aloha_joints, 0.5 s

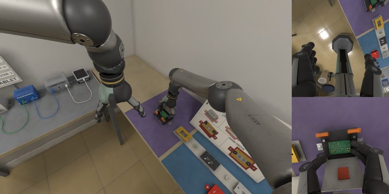R joints 79 7 -112 35 -65 21 90, 659 -133 890, -6 14 -99, 83 55 3, 56, tips 0 -38 145, 23 34 146, 0 35 147, -23 97 134. L joints 132 27 -106 124 -71 33 -82, 402 87 1225, 0 0 -100, 0 -100 0, 126, tips 0 76 145, 23 -74 147, 0 -74 147, -23 -74 147. Torso joints 858. Base. Camera 137 0 1585, 69 0 -72, 0 -100 0
[2.311, 0.466, -1.859, 2.171, -1.240, 0.573, -1.436, 1.00, 0.000, 0.076, 0.145, 0.023, -0.074, 0.147, 0.000, -0.074, 0.147, -0.023, -0.074, 0.147, 1.386, 0.121, -1.960, 0.615, -1.141, 0.366, 1.565, 0.44, 0.000, -0.038, 0.145, 0.023, 0.034, 0.146, 0.000, 0.035, 0.147, -0.023, 0.097, 0.134, 0.858, 0.000, 0.000, 0.000]

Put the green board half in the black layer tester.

[2.311, 0.466, -1.859, 2.171, -1.240, 0.573, -1.436, 1.00, 0.000, 0.076, 0.145, 0.023, -0.074, 0.147, 0.000, -0.074, 0.147, -0.023, -0.074, 0.147, 1.376, 0.104, -1.972, 0.585, -1.135, 0.379, 1.558, 0.41, 0.000, -0.037, 0.145, 0.023, 0.034, 0.146, 0.000, 0.034, 0.146, -0.023, 0.098, 0.134, 0.858, 0.000, 0.000, 0.000]
